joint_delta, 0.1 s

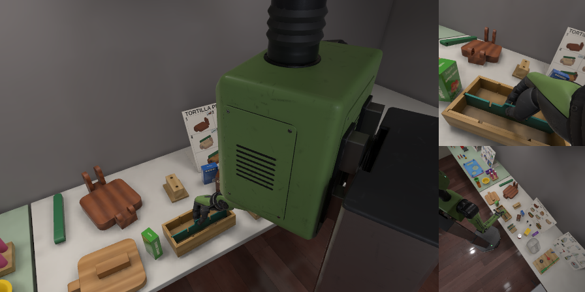R joints -12 4 79 -27 33, 410 -176 811, 14 27 -95, 91 -42 1, 1, tips 15 37 124, 24 52 125, 6 54 125, -10 41 61. Torso joints 920. Base. Camera -86 339 1668, 48 -65 -59, -81 -58 -3

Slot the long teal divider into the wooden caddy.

R500501500499501499t500501500i500499500m500499499r500500501 B500500500
